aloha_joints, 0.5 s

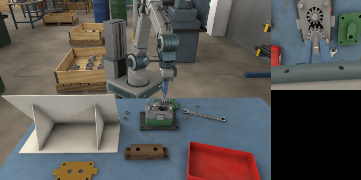R joints 15 13 -21 104 5 64 101, 436 -246 186, 0 0 -100, -66 75 0, 16. Torso joints 432. Base. Camera 837 -902 635, -57 64 -51, 75 66 -1
[0.265, 0.223, -0.366, 1.807, 0.087, 1.124, 1.760, 0.14, 0.432, 0.000, 0.000, 0.000]

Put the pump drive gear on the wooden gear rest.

[0.365, 0.391, -0.383, 1.547, 0.151, 1.228, 1.648, 0.00, 0.432, 0.000, 0.000, 0.000]
